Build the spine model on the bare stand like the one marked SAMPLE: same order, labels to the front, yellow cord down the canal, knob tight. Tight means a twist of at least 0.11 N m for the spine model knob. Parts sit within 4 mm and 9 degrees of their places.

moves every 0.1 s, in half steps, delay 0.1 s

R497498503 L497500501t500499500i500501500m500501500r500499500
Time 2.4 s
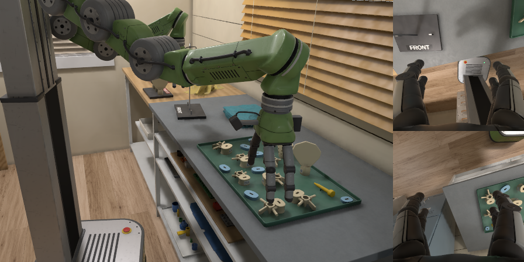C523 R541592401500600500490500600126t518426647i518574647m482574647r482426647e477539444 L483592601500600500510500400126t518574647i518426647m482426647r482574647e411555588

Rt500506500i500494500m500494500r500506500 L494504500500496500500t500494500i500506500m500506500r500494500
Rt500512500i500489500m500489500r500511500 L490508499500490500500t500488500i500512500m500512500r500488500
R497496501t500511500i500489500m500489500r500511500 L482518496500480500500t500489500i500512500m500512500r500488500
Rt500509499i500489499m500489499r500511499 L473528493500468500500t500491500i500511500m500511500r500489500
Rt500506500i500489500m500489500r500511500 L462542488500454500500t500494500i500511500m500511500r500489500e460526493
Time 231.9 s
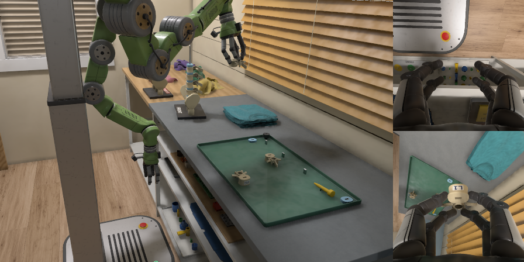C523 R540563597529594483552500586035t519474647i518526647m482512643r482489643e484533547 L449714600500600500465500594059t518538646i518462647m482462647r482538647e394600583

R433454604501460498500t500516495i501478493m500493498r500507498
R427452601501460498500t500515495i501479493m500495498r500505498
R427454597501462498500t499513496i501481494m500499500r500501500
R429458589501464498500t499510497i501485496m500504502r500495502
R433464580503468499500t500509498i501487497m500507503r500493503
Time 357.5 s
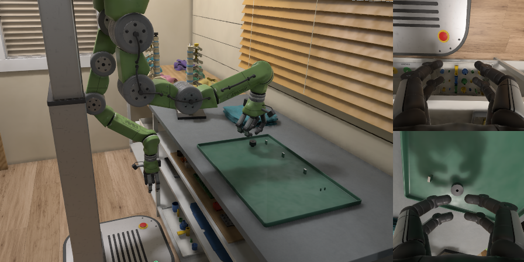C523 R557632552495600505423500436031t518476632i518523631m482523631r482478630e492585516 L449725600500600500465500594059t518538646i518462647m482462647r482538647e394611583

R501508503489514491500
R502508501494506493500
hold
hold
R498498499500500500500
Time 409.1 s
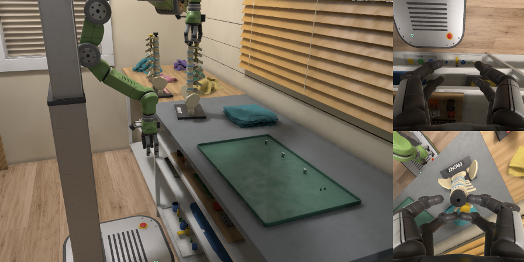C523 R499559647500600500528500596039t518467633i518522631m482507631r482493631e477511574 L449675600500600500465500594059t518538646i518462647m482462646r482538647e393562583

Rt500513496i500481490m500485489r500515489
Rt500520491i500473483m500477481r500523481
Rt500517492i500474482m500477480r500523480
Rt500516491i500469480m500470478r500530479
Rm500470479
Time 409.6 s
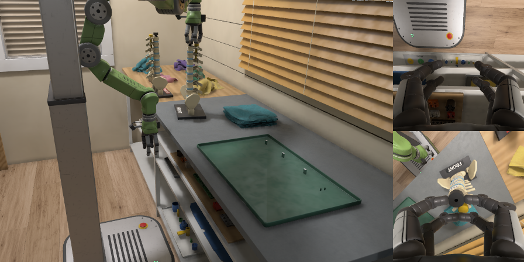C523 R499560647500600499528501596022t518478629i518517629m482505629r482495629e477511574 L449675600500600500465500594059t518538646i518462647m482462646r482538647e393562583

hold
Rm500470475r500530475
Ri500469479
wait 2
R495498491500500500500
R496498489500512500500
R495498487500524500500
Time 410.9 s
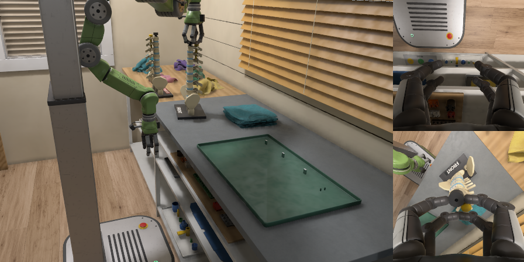C523 R499559646501600500548500587022t517478630i518516630m482505632r482496632e476513573 L449675600500600500465500594059t518538646i518462647m482462646r482538647e393562583

hold
Ri499469478
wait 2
Rt501508496i499482491m500482489r500517489
R495498491499498502500t500501500i500499500m500499500r500501500
R495500491499496502500t500499500i500501500m500501500r500499500
R496500494500492500500t500498500i500501500
R497500497500482500500t500497501i500500499m500501499r500499499
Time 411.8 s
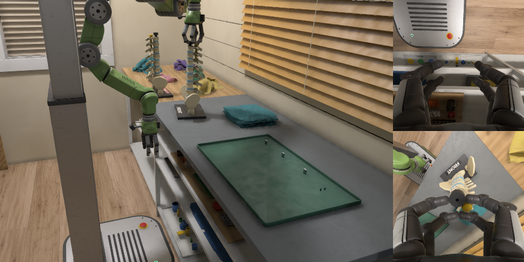C523 R499559646500600500546500589026t517477630i518520631m482507633r482494633e476512574 L449675600500600500465500594059t518538646i518462647m482462646r482538647e393562583

R499498497500472500500t500496500i500500499m500502499r500498499
R498498499500456500500t500492501i500506499m500511499r500489499
R497498501500444500500t501492502i500508499m500517499r500483499
R497498503500444500500t501495500i500508499m500517499r500483499
R499498502500456500500i500497500m500498500r500503500
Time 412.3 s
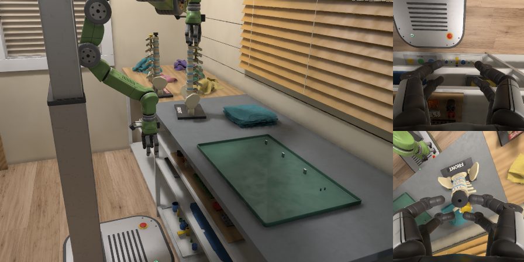C523 R499559647500600499504500600044t518468631i518528630m482523631r482478631e476510574 L449675600500600500465500594059t518538646i518462647m482462646r482538647e393562583

R498498499500476500500t501502499i500495500m500494499r500506499
Ri500495500m500494499r500506499
R499498497t500503500i500495500m500494499r500506499
Ri500501500m500495500r500505500
Rt500502500i500501500m500495500
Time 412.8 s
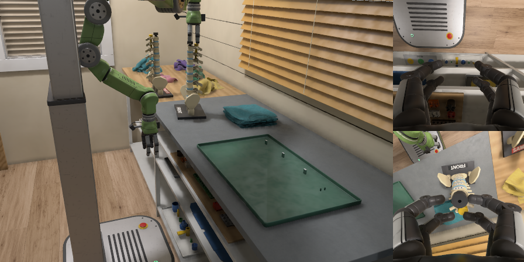C523 R499559648500600499498501600036t518471631i518522631m482514631r482487631e477509575 L449675600500600500465500594059t518538646i518462647m482462647r482538647e393562583

Rt500496502i500501500m500495500r500505500
Rm500495500r500505500
Rm500495500r500505500
Rm500495500r500505500
Rt500502500i500496499m500497498r500503498
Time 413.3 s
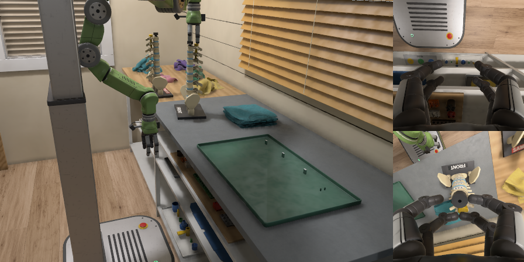C523 R499559648500600499498501600041t518467633i518524631m482507631r482494631e477509575 L449675600500600500465500594059t518538646i518462647m482462646r482538647e393562583

Rt500510497i500486494m500489492r500511492
Rt500504498i500495500m500497499r500502499
Ri500501501
Rt500499500i500502501
Rt500498500i500502500r500502500
Rt500499500
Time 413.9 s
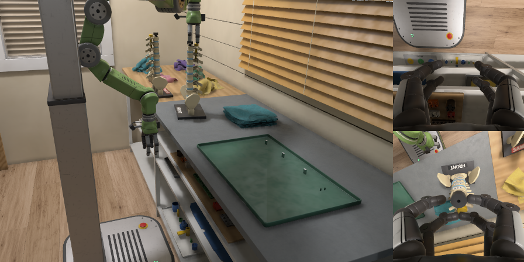C523 R499559648500600499498501600034t518472631i518522631m482507631r482494631e477509575 L449675600500600500465500594059t518538646i518462647m482462646r482538647e393562583

Rm500498499r500502499
Rr500502499
Rm500497499
Rt500499501
Rt500503500i500488494m500488492r500512492
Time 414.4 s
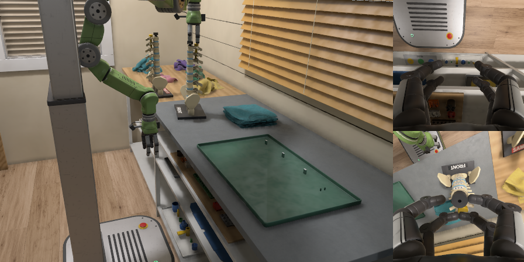C523 R499559648500600499498501600037t518471631i518523631m482507632r482494632e477509575 L449675600500600500465500594059t518538646i518462647m482462647r482538647e393562583

Rt500512497i500478488m500479484r500521484
Rt500518493i500472482m500474476r500527476
Rt500514494m500475477r500526477
Rt500514491i500470482m500470475r500530475
Rt500514492m500470477r500529477
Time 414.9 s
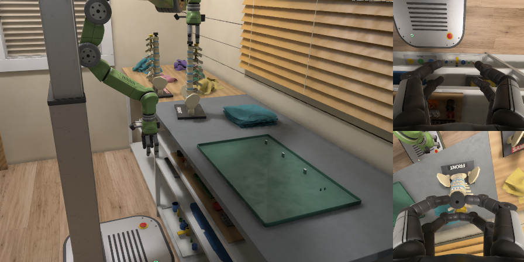C523 R498560649500600499498501600021t518480629i518517629m482505630r482495630e476509575 L449675600500600500465500594059t518538646i518462647m482462646r482538647e393562583

hold
Rt500514491i500470480m500470476r500530476
Ri500470479m500470475
R500500491500498500500
hold
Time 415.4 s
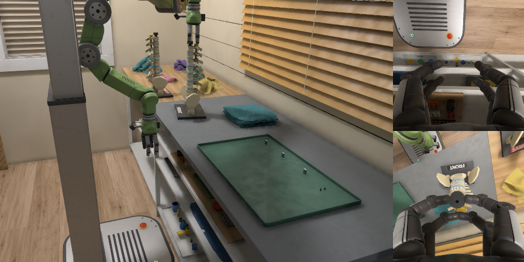C523 R498559649500600500498500600020t519480629i518517630m482504631r482495632e476509575 L449675600500600500465500594059t518538646i518462647m482462646r482538647e393562583

R499498488500502500500
R499498487500512500500
R500498485500524500500
R498498484500530500500
R498498484500528500500
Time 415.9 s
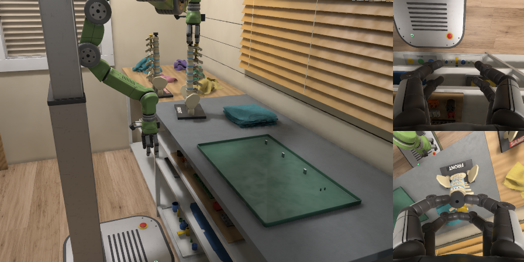C523 R499559648500600500512500599020t519480629i518517630m482504631r482495632e476511574 L449675600500600500465500594059t518538646i518462647m482462646r482538647e393562583

R497500486500518500500
R499500488
hold
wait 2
Rt500507497i500483491m500482489r500518489
R498498490497496501500t500501500i500499500m500499500r500501500
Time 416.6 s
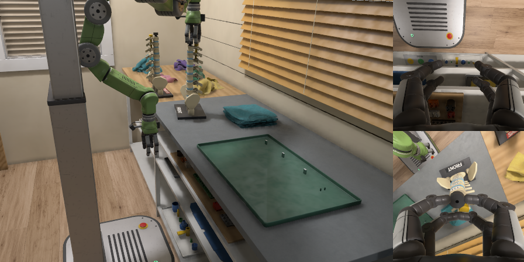C523 R499559647501600501520499598020t519480629i518517630m482504631r482495632e476512574 L449675600500600500465500594059t518538646i518462647m482462646r482538647e393562583

Rt500499500i500500501m500501500r500499500
R500500491500492500500t500498500i500500499
R501500494500482500500t500497500i500500499m500501499r500499499
R500500496500468500500t500496500i500500499m500501499r500499499
R500500500500450500500t500492502i500505499m500511499r500489499
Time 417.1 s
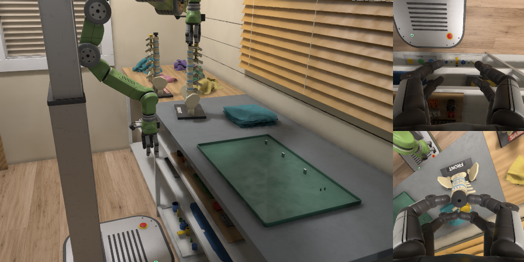C523 R499559647500600500511500599028t519478629i518522632m482507632r482493633e477510574 L449675600500600500465500594059t518538646i518462647m482462646r482538647e393562583

R499500502500438500500t500490502i500508499m500519499r500481499
R497498503500440500500t499494502i500508498r500483499
R497496503500452500500t499496500i500501499m500497499r500504499
R498496499502474501500t499501499i500501500m500494499r500506499
R499498497t500502499m500494499r500506499
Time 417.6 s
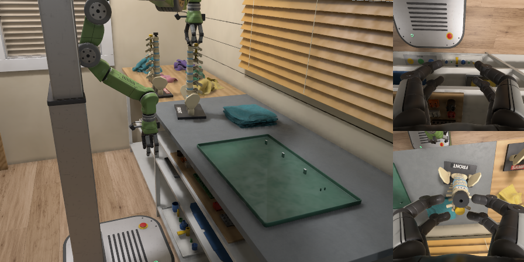C523 R499559648500600500465500594045t518469631i518529630m482520631r482480631e477508575 L449675600500600500465500594059t518538646i518462647m482462646r482538647e393562583

Rm500495500r500506500
Rt500502500m500495500r500505500
Rt500505500i500501500r500505500
Rt500508500m500495500r500505500
Rt500508500m500495500r500505500
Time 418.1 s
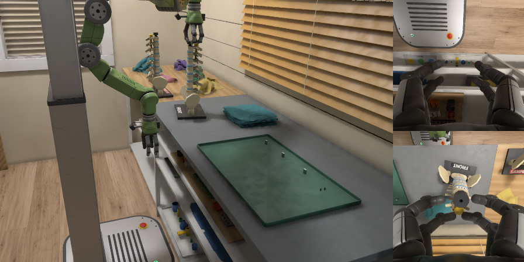C523 R499559648500600500464500593041t518473630i518530630m482512631r482489631e477508575 L449675600500600500465500594059t518538646i518462647m482462646r482538647e393562583

Rt500507500m500495500r500505500
Rt500505500m500495500r500505500
Rt500505500m500496500
Rt500505500
Rt500505500
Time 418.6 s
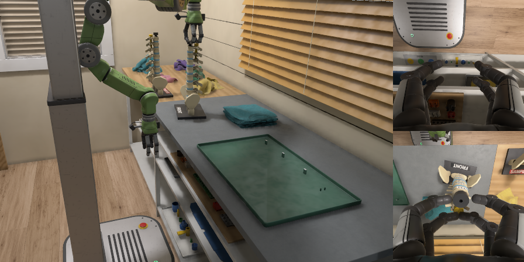C523 R499559648500600500464500593031t518483631i518530630m482507632r482493632e477508575 L449675600500600500465500594059t518538646i518462647m482462647r482538647e393562583

Rt500499500m500498499
Rt500503497i500492497m500491494r500509494
Rt500510493i500482493m500482487r500518487
Rt500517489i500473486m500475478r500526478
Rt500516489i500476488m500473477r500527477
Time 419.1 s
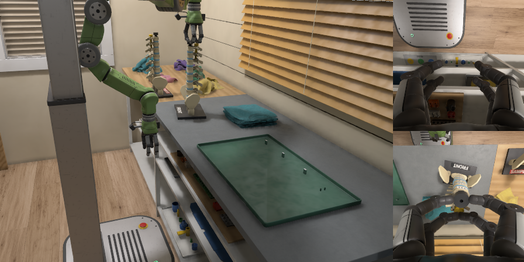C523 R499559648500600500464500593021t518486629i518524628m482505630r482495630e477508575 L449675600500600500465500594059t518538646i518462647m482462647r482538647e393562583

Rt500518488i500476487m500473477r500528477
hold
Rt500518488
Ri500475486m500472477
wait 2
R497500497
R498500495500512500500
R499500493500524500500
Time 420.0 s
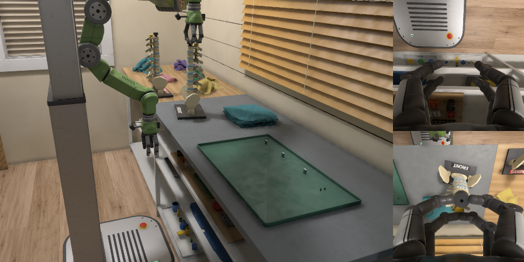C523 R499559648500600500464500593021t519487630i518524629m482505630r482495631e477508575 L449675600500600500465500594059t518538646i518462647m482462646r482538647e394562583

R499500493500532500500
R499498493500530500500
R500498496500520500500
hold
R499500497
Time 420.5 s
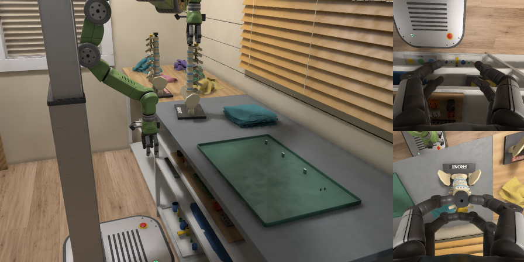C523 R499559647500600500485500599021t519487630i518524629m482505630r482495631e477510574 L449675600500600500465500594059t518538646i518462647m482462646r482538647e394562583

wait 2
Rt500509494i500486494m500484490r500516490
R499498497501498498500t500501500i500499500m500499500r500501500
R499500497501496498500t500499500i500501500m500501500r500499500
R498500499500492500500t500498500i500502500
R498500504498472499500t500498500i500502500m500501499r500499499
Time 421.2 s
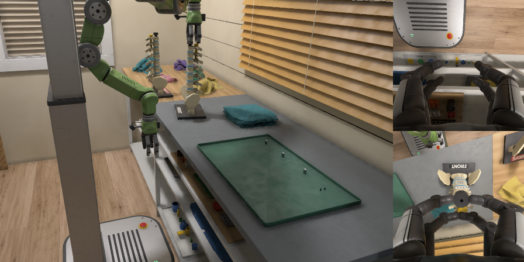C523 R499559647500600501483499599023t519486630i518525629m482507632r482493632e477510574 L449675600500600500465500594059t518538646i518462647m482462647r482538647e394562583

R499498508500450500500t500497499i500503500m500502499r500498499
R495496511500436500500t500491501i500508505m500512499r500489499
R493498510500436500500t500501500i500499501m500503500r500498500
R496498505500458500500t500502501i500496501m500495500r500505500
Rt500504500i500498499m500495500r500505500
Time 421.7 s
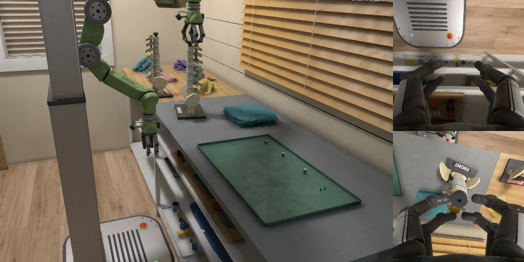C523 R498559650500600500440500580033t519481631i518529632m482513631r482488631e476504577 L449675600500600500465500594059t518538646i518462647m482462646r482538647e393562583

Ri500496500m500495500r500506500
Ri500494500m500496500r500504500
Rt500501500i500494500
Rt500500499i500494499
Rt500505497i500494497m500494496r500507495
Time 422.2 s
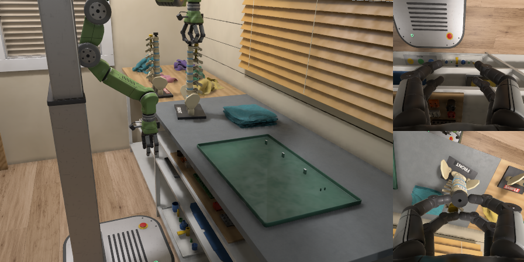C523 R498559650500600500438500579025t519482631i518523631m482507632r482494632e477503577 L449675600500600500465500594059t518538646i518462647m482462646r482538647e394562583

Rt500513493i500484491m500484488r500517487
Rt500520488i500475484m500475479r500525478
Rt500520487i500473483m500474478r500526477
Rt499520487i500472483m500473477r500527477
Rm500474478
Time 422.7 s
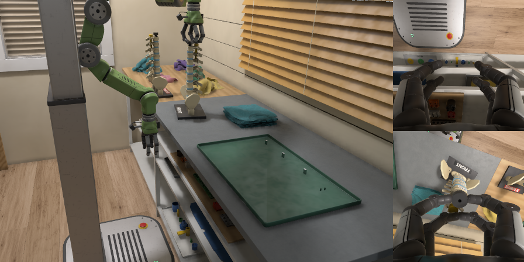C523 R498560650500600500438500579022t520484630i518521630m482505630r482496630e476504576 L449675600500600500465500594059t518538646i518462647m482462646r482538647e393562583

Rm500474479
hold
hold
R500496500502502501500
R501496498502512501500
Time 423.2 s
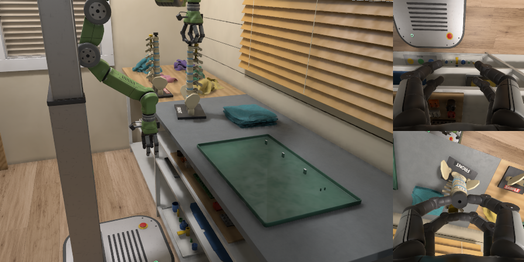C523 R498560650500600500439500579022t517483631i518521630m482505630r482496630e476504576 L449675600500600500465500594059t518538646i518462647m482462646r482538647e394562583

R502496496501524498500
R502498495501530498500
R502498495500530500500
R502498496500520500500
hold
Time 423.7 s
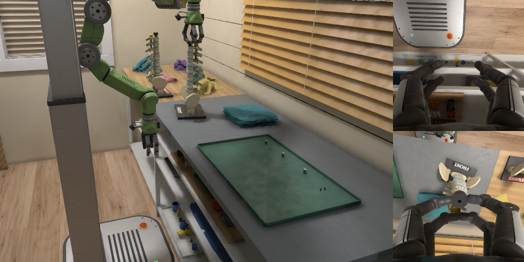C523 R499560649501600500457500590021t516483631i518521630m482505630r482496630e477505576 L449675600500600500465500594059t518538646i518462647m482462647r482538647e394562583

hold
R499498497502502501500t502520486i499473483
Ri499473483
Ri498473483
Ri498473483
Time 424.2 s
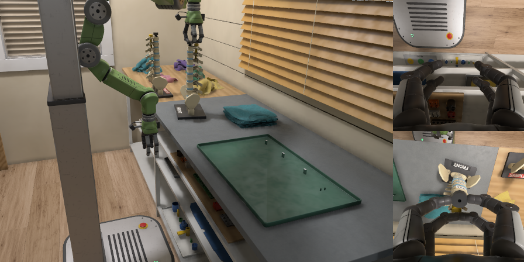C523 R499560649500600500457500590021t517484631i518521630m482505630r482496630e477506576 L449675600500600500465500594059t518538646i518462647m482462647r482538647e394562583

R499498497i498473483
Rt501516490i498478488m500479485r500521484
Rt501506497i499492497m500492496r500508496
Rt500499500i500500501m500499500r500500501
Rt500498500i500501500m500501500r500499500
Rt500498500i500502500m500501499r500499499
Rt500498500i500502500m500502499r500499499
Rt500495499i500506499m500506499r500494499
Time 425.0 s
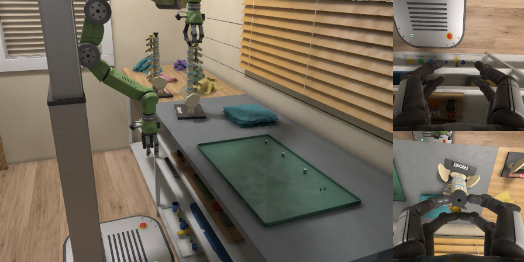C523 R499559650500600500458500591026t517481632i518523631m482508630r482493631e477506576 L449675600500600500465500594059t518538646i518462647m482462647r482538647e394562583

Rt500489500i500510501m500517500r500483500
Rt501490499i500511503m500519500r500480500
Rt501495499i500506501
Rt501500499i500501498m500508500
Rt500501500i500497497
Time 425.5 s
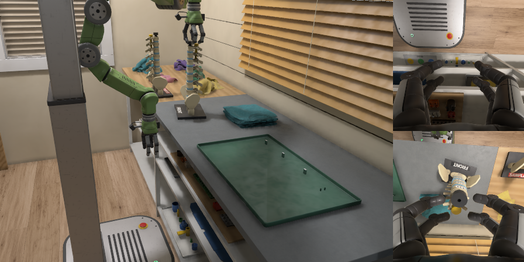C523 R499560650500600500458500591046t518471630i518533632m482527630r482473631e477506576 L449675600500600500465500594059t518538646i518462647m482462647r482538647e393562583

Ri500496498
Rt500501500i500496500
hold
hold
R496498498500494500500r500501500
